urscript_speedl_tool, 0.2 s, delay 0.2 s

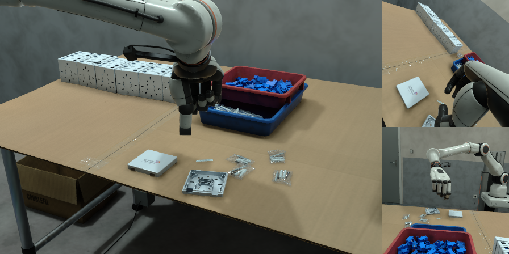R -19 421 915, -1 100 1, 5 -1 100, 16, tips 24 38 155, 25 89 157, 9 62 106, -14 57 94, -30 55 85. Camera 529, -1 42 91, 100 2 0

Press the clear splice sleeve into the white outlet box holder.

speedl(in_tool([-0.056, 0.062, 0.124, 0.01, -0.03, -0.15]), a=5)
rq_move(235)
set_thumb([0.000, -0.010, -0.007])
set_index([0.003, -0.011, -0.009])
set_middle([0.000, -0.001, -0.006])
set_ring([-0.003, 0.000, -0.009])
set_little([-0.002, 0.002, -0.007])
